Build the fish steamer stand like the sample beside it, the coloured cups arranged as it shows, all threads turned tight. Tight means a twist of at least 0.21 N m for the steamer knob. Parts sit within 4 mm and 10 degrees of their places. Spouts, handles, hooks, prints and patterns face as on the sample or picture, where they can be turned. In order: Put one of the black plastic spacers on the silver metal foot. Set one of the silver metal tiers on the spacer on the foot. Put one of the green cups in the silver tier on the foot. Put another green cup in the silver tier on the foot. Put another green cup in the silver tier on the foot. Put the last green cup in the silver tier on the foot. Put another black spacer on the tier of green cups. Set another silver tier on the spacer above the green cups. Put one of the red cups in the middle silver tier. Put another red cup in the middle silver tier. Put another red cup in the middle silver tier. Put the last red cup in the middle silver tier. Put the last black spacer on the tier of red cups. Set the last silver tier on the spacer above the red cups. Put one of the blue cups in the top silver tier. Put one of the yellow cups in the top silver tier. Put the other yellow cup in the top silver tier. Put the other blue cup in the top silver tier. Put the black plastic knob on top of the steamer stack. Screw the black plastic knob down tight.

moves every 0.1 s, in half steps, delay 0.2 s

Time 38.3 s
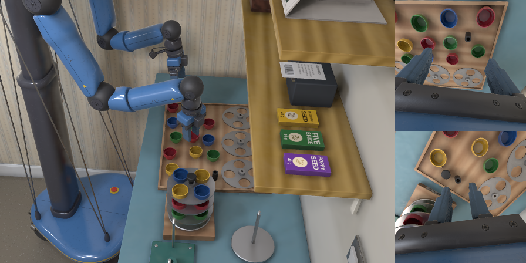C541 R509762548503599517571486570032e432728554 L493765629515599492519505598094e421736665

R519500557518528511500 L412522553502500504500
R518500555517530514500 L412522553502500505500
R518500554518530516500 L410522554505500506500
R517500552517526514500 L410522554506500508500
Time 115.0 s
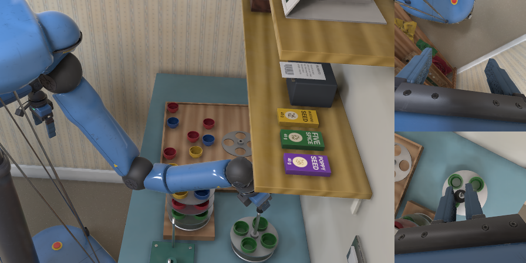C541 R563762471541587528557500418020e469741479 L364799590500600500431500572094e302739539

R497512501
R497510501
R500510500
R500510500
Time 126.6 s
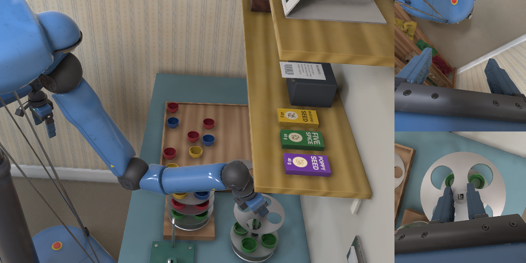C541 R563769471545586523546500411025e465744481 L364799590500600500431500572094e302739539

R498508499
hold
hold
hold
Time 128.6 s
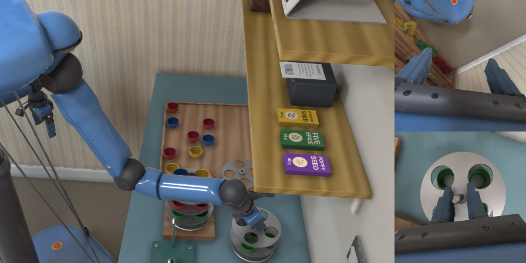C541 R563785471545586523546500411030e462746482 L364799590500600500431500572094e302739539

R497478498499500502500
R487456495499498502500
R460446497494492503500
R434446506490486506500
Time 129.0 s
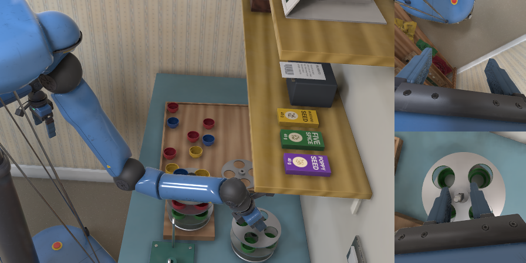C541 R563783471544587523546500411035e462746482 L364799590500600500431500572094e302739539

R439458541485480505500
R457470581484474504500
R468484602484472504500
R472494607484472504526
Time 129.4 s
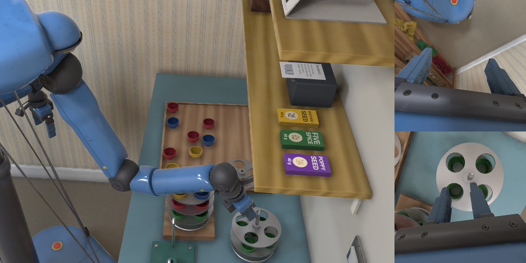C541 R552772474540589521555495417035e457749484 L364799590500600500431500572094e302739539

R467502604485470505500
R459508599487470506500
R452516595487470506500
R448520593487468506500
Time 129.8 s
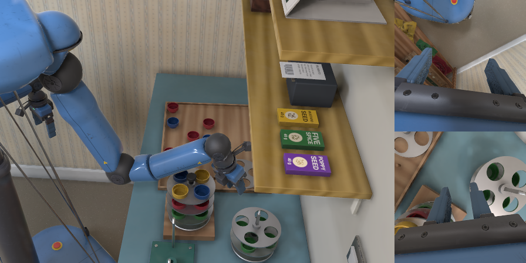C541 R545770497533593517572487432036e454751493 L364799590500600500431500572094e302739539

R445524591488468505500
R443528590490470506500
R441532586490470508500
R439532585490468508500
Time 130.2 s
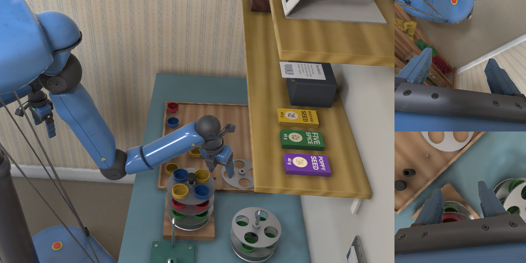C541 R533775517525596514586484452061e447753500 L364799590500600500431500572094e302739539

R440532583492468507500
R438534582492470507500
R436534581492470507500
R435534580492468509500
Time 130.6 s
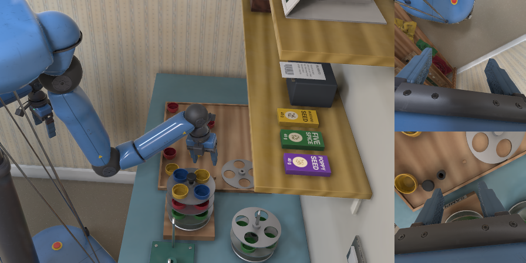C541 R520782536517598511596486475061e441755504 L364799590500600500431500572094e302739539

R434536577492470509500
R431536575492472509500
R429536570491472511500
R433534563491474511500
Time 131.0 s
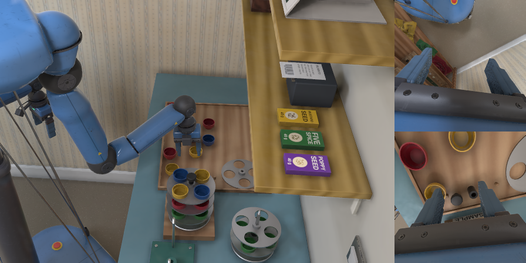C541 R505790554509599507600491499061e437755508 L364799590500600500431500572094e302739539

R445526547493480508500
R462518529495488504500
R480510514498494503500
hold
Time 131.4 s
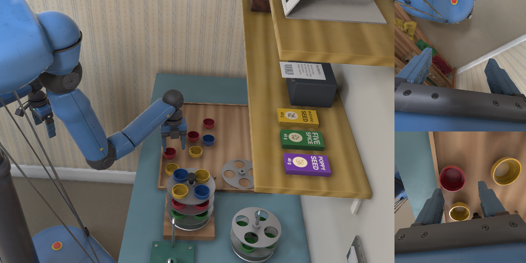C541 R491797567501600501598498518061e435755512 L364799590500600500431500572094e302739539

hold
hold
R501514498
R501530498
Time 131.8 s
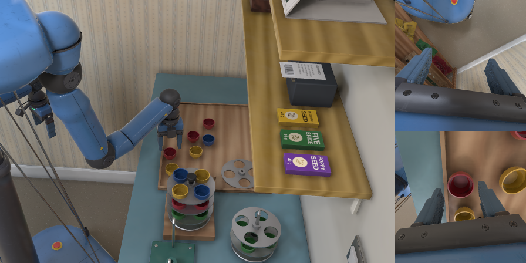C541 R488799569500600500598500521061e435755512 L364799590500600500431500572094e302739539

R500536500
R500530500
R500518500
hold
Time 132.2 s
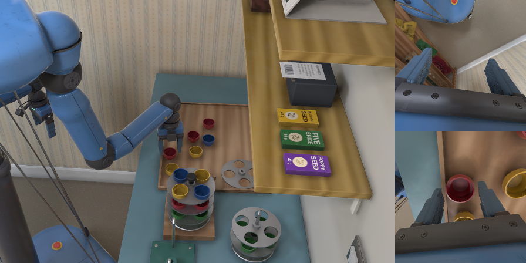C541 R489804569500600500598500521061e434755512 L364799590500600500431500572094e302739539

hold
R500498500500500500481
hold
hold
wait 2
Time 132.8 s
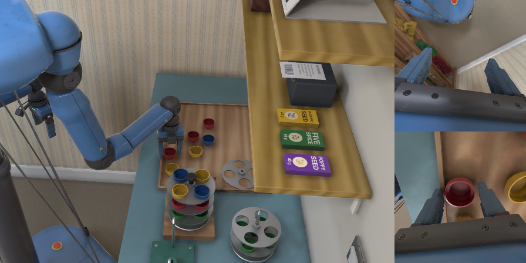C541 R489806569500600500598500521061e434755512 L364799590500600500431500572094e302739539

hold
R500496500
R501476498
R507454492
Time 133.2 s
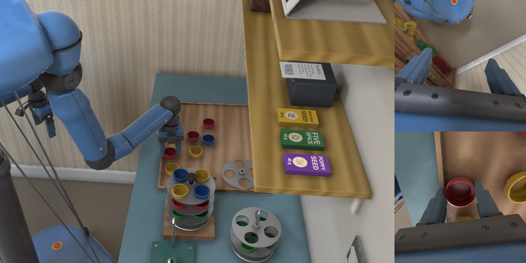C541 R489806569500600500598500521050e434755512 L364799590500600500431500572094e302739539

R532450470
R558458448
R573466434
R577474427
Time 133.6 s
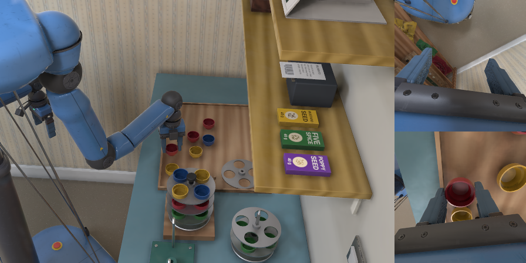C541 R492798566500600500598500521050e435755512 L364799590500600500431500572094e302739539

R577480427
R578480430
R578480430
R579478428
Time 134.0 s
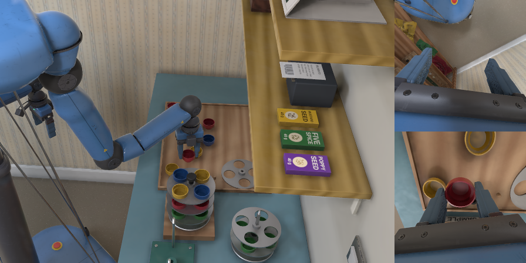C541 R508792551500600501598500521050e443754510 L364799590500600500431500572094e302739539

R577478427
R577478427
R578480430
R578480430
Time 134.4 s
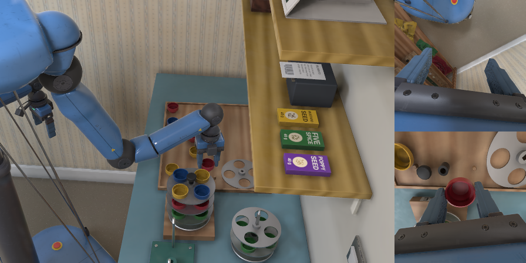C541 R526788535500600500598500521050e454750509 L364799590501600500431500572094e302739539

R578478430
R576478429
R576478429
R577478427
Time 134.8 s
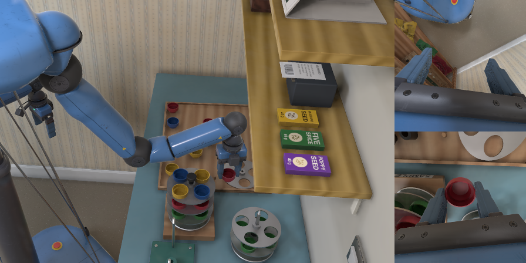C541 R543783519500600500598500521050e467744505 L364799590500600500431500572094e302739539

R571482421
R563488416
R545500411
R525508410
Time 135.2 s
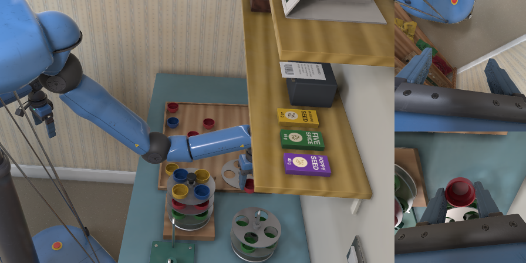C541 R560779502500600500598500521050e482733499 L364799590500600500431500572094e302739539

R508512426
R497510450
R495506476
hold
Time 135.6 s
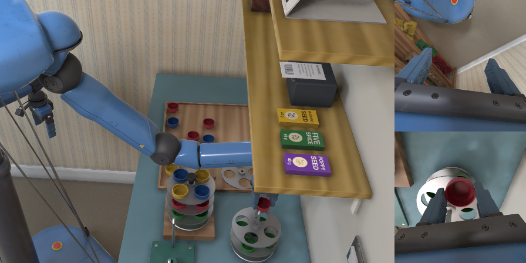C541 R567781484500600500598500521050e487727490 L364799590500600500431500572094e302739539

hold
hold
R500500500
R500506500
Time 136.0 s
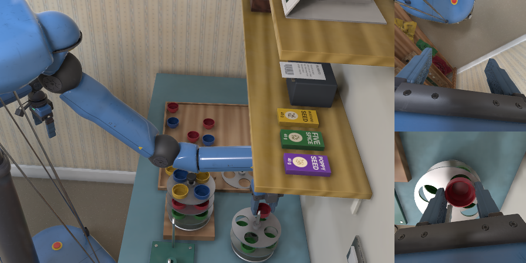C541 R566782481500600500598500521050e487727489 L364799590500600500431500572094e302739539

R500516500
R502522501
R502522501
R500516500500500500510
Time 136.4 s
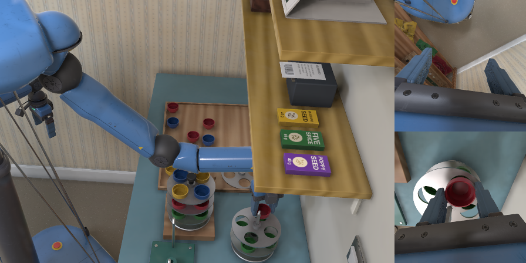C541 R566783481500600500598500521050e487727489 L364799590500600500431500572094e302739539

R498508499500500500509
hold
hold
R500500500
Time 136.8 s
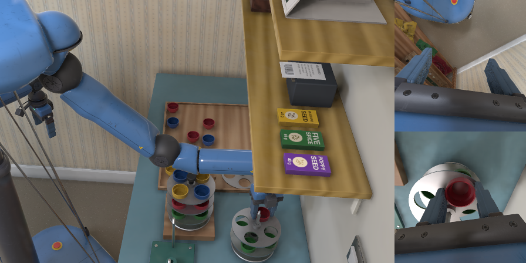C541 R567787481500600500598500521050e487727489 L364799590500600500431500572094e302739539

hold
R499488506500498500500
R494470515500496500500
R483470537501486498500
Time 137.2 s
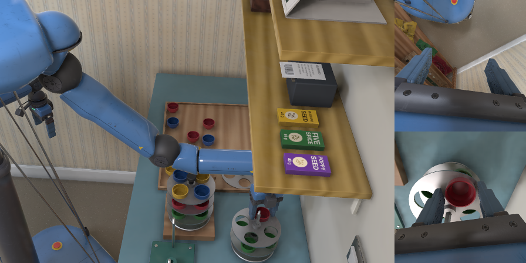C541 R567787481500600500598500521059e487727489 L364799590500600500431500572094e302739539

R466486570502474497500
R454502594505466496500
R450508601505462496500
R452510602503462495503
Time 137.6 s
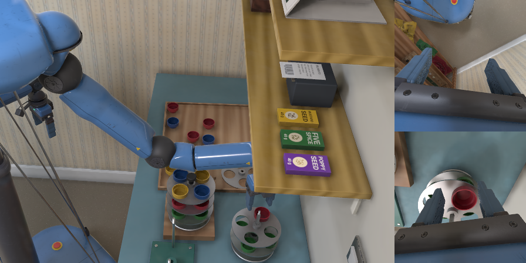C541 R563782489502600501595498532059e482732493 L364799590500600500431500572094e302739539

R453512600503464495500
R453512600503464495500
R453510600501462494500
R453510600501462494500
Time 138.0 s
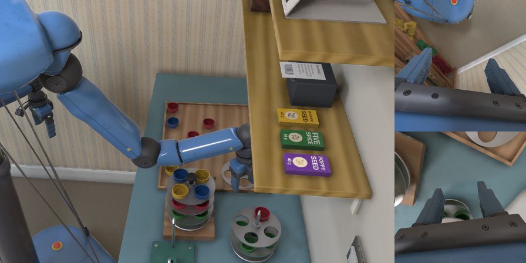C541 R552784512505600504582493557059e471741502 L364799590500600500431500572094e302739539

R453510600503464495500
R453510600502464492500
R453510600502464492500
R453510600501464494500
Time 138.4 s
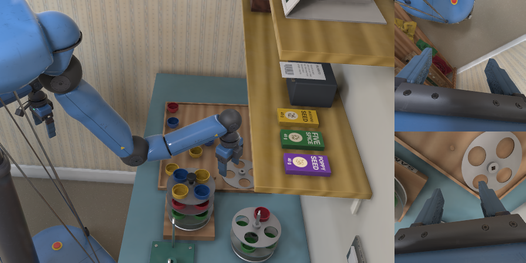C541 R541787534508599507562489578062e462746509 L364799590500600500431500572094e302739539

R454510598500462493500
R453510600501462491500
R453510600501464491500
R453510600501464491500
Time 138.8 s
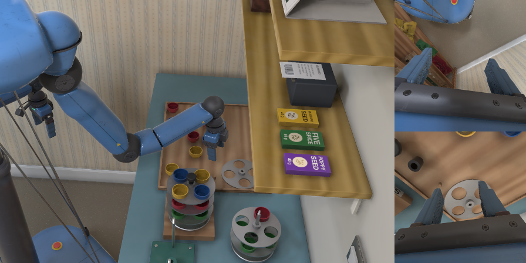C541 R531789556512599510536486592062e455749515 L364799590500600500431500572094e302739539

R453510600501464491500
R454508598499464490500
R454508598499464490500
R453508600499464490500
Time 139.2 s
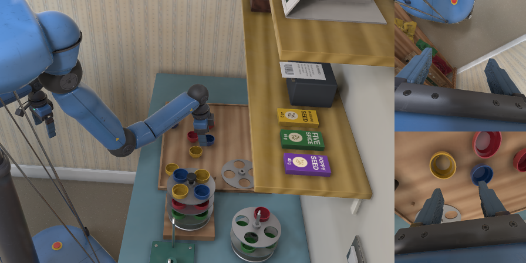C541 R520791579516598514508485598062e450749521 L364799590500600500431500572094e302739539

R453510600499464490500
R453510600497464489500
R453508600497464489500
R451508599497464489500
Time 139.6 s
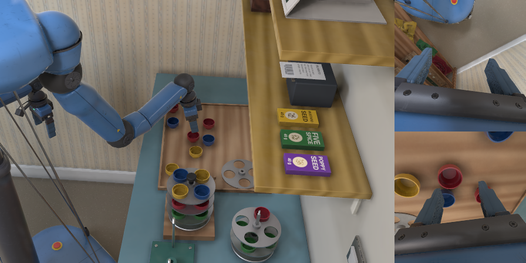C541 R510794601519597517480487597062e448746530 L364799590500600500431500572094e302739539

R451508599497466489500
R454508598497466489500
R455508597497466489500
R462506582497470489500
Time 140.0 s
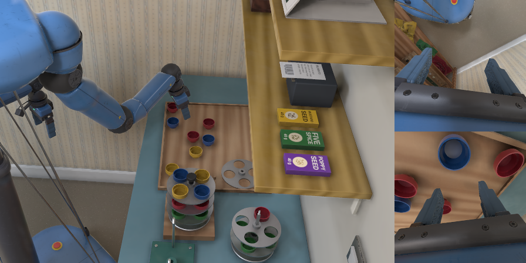C541 R499796623523595520453493588062e446740543 L364799590500600500431500572094e302739539

R471504562498478492500
R482502536499488495500
R492500514
R499500502502498501500
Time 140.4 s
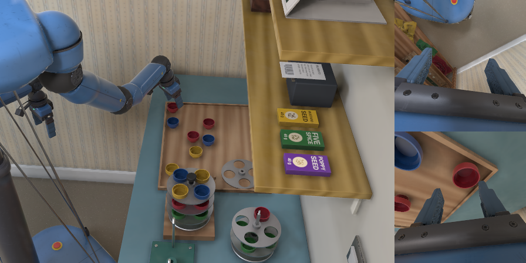C541 R491797642525594522435500576062e445731556 L364799590500600500431500572094e302739539

hold
hold
R501516498
R501532498
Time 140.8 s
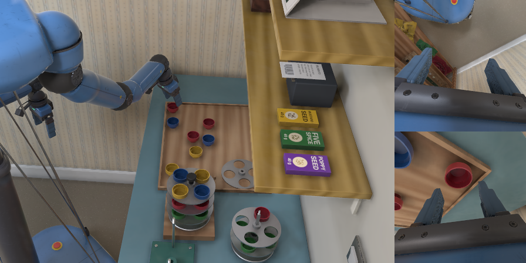C541 R490798643525594523433500574062e445730557 L364799590500600500431500572094e302739539

R500534500
R500530500
R500518500
hold
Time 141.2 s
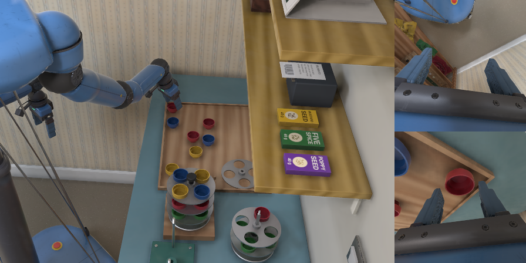C541 R490803643525594523433500574062e445728558 L364799590500600500431500572094e302739539

hold
R498498499500500500480
hold
R500500500
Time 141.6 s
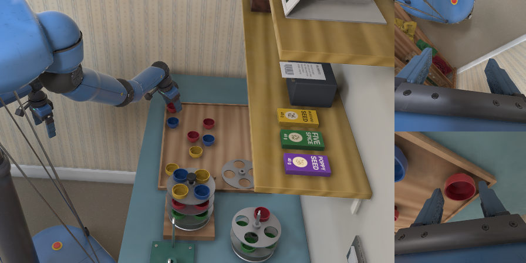C541 R490805643525594523433500574062e446727559 L364799590500600500431500572094e302739539

hold
hold
hold
R500496500
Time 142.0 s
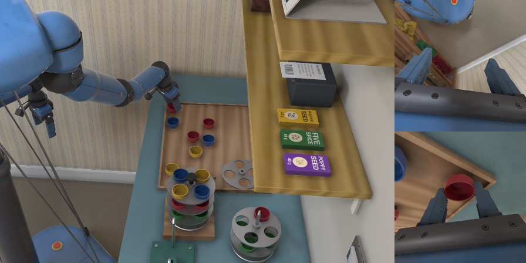C541 R490805643525594523433500574049e446728559 L364799590500600500431500572094e302739539

R501476498
R502456492
R513452461
R525458429
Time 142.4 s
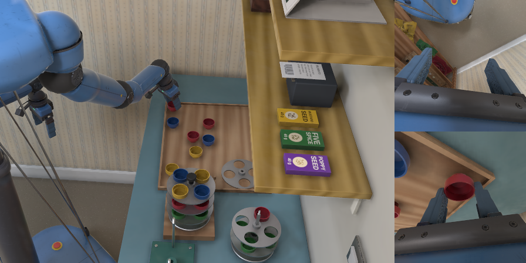C541 R490802643525594523433500574048e445729558 L364799590500600500431500572094e302739539

R533470408
R535478400
R536482398497500501500
R538484399
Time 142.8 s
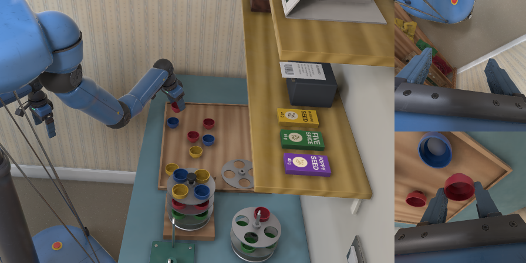C541 R496793627525594524433499574048e444740545 L364799590500600500431500572094e302739539

R538484399
R536482398
R536482398
R535482400
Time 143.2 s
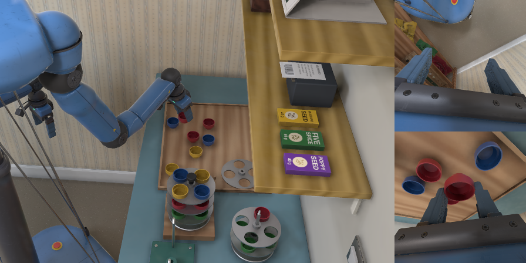C541 R504789605525594523433500574048e443748530 L364799590500600500431500572094e302739539

R537482401499500502500
R538484399
R535484400
R534482402
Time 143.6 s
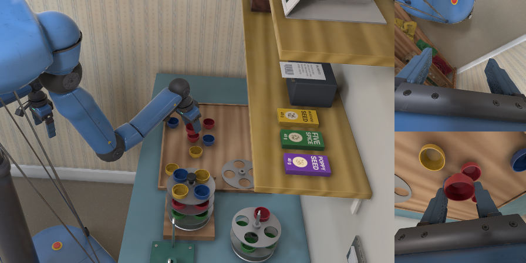C541 R512785583524594523432499574048e442752518 L364799590500600500431500572094e302739539

R537482401
R535482400497500501500
R535482400
R537482401
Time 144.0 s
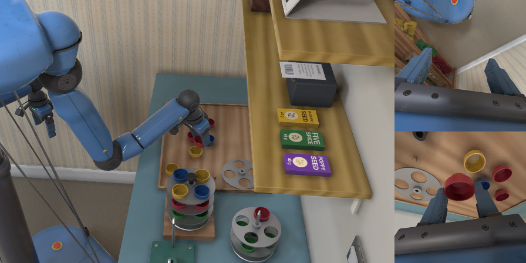C541 R520781560524594523432499574048e441754510 L364799590500600500431500572094e302739539

R537480401
R535480400
R534482402
R534482402
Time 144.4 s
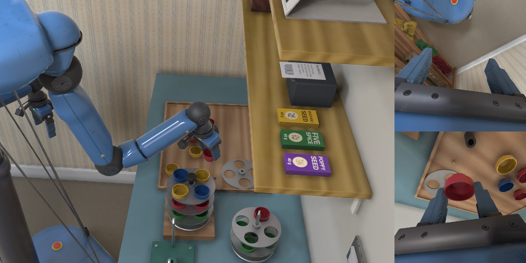C541 R528777538524594522432500573048e443754505 L364799590500600500431500572094e302739539

R537482401
R537480401499498502500
R535482400
R534482402
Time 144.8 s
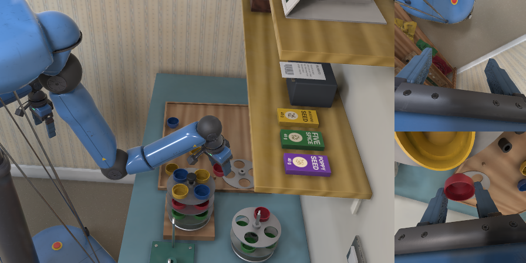C541 R536773516524595522432500573048e449753499 L364799590501600500431500572094e302739539

R534480402
R535480400
R535482400
R534486402
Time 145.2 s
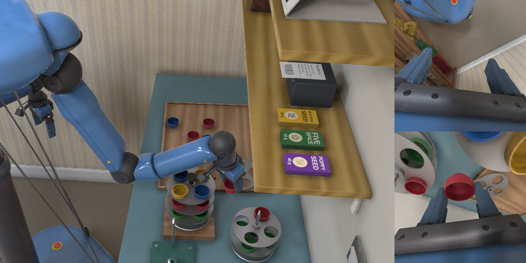C541 R543769494523595523431499573048e458749492 L364799590500600500431500572094e302739539

R536496403
R538508404
R535532416499502497500
R531556435
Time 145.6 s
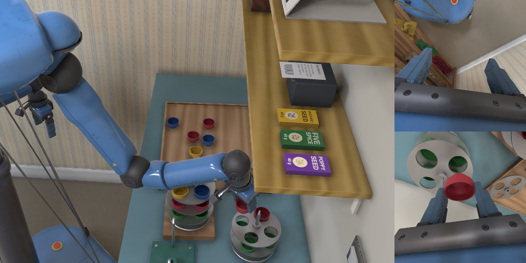C541 R551767472523595523431499573048e467743482 L364799590500600500431500572094e302739539

R519558463502502497500
R510548487
R504528500499502497500
R501508503
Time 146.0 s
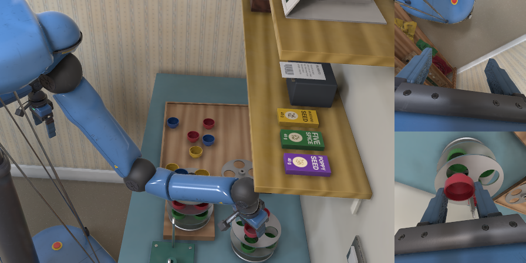C541 R557778460525594524432499574048e471739476 L364799590500600500431500572094e302739539

R499500502
hold
hold
hold
R500510500
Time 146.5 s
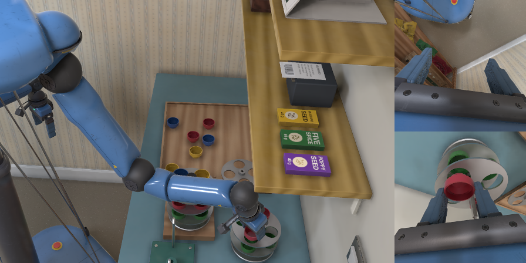C541 R557781460526594523433500574048e470740476 L364799590500600500431500572094e302739539

R499522502
R499524502
R499520502500500500511
R500512500
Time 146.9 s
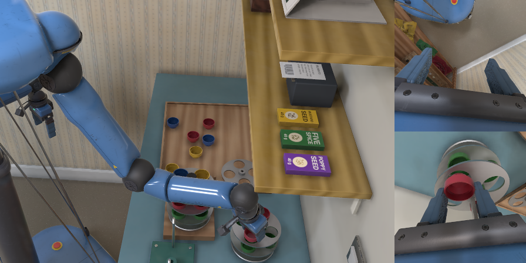C541 R557783460526594523433500574048e469740476 L364799590500600500431500572094e302739539

hold
hold
R500496500
R503478506500498500500
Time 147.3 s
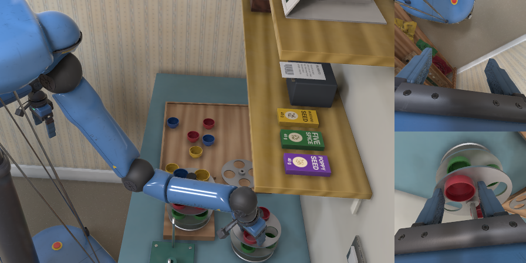C541 R557786460526594523433500574059e469740476 L364799590500600500431500572094e302739539

R509462519497494501500
R523464548493486500500
R533476579488476500500
R524490597486468501500
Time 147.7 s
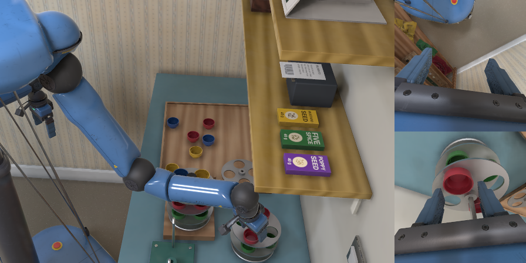C541 R558782462525594523431501573059e470740477 L364799590500600500431500572094e302739539

R505500603486466501500
R484508602487466499500
R474510600488464497500
R466512598489464498500
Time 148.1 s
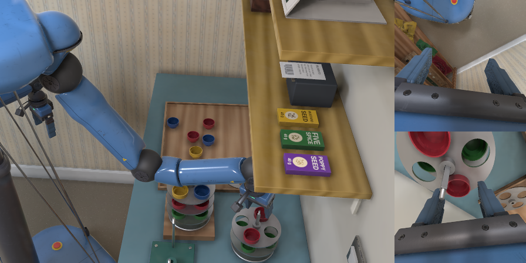C541 R563779482520596518417507555059e474739486 L364799590500600500431500572094e302739539

R460514597490466501500
R457518598490466501500
R457518598491464499500
R455518597493464500500
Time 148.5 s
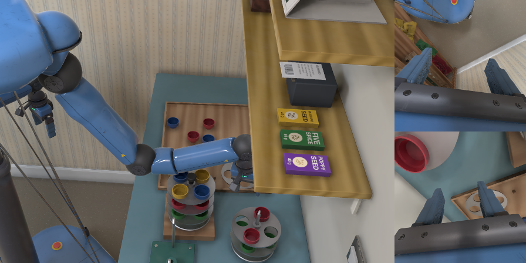C541 R555782504516598514405512530059e469743496 L364799590500600500431500572094e302739539

R453518596492466502500
R452518595492466502500
R452516595492466502500
R453516596492466502500
